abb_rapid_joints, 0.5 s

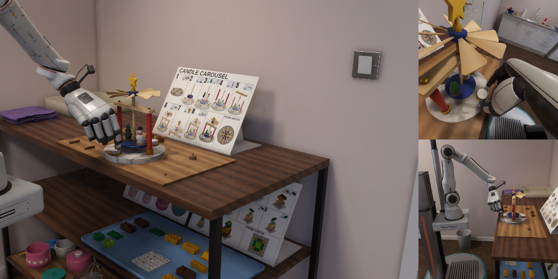R joints -13 -4 137 -70 70 134, 470 -79 70, 33 -8 -94, -21 -98 1, 29, tips 22 31 177, 22 102 178, 9 62 105, -14 58 94, -30 55 85. Torso joints 473. Base. Camera -521 -1034 456, 83 49 -27, 51 -86 3
MoveAbsJ [-12.7,-4.1,137.1,-69.8,70.1,133.6], vmax, fine, tool0;
g_MoveTo 29.3;
Set_thumb [21.7,31.1,176.7];
Set_index [21.6,101.8,178.2];
Set_middle [9.0,61.8,105.4];
Set_ring [-13.9,57.5,93.9];
Set_little [-30.1,55.5,84.6];
Set_torso [473.3];
Set_base [0.0,0.0,0.0];

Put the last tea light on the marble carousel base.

MoveAbsJ [-23.0,-17.0,135.7,-67.1,80.4,111.4], vmax, fine, tool0;
g_MoveTo 29.2;
Set_thumb [21.5,31.3,176.7];
Set_index [21.5,101.6,178.1];
Set_middle [8.9,61.9,105.7];
Set_little [-29.7,55.6,84.7];
Set_base [0.0,0.1,0.0];
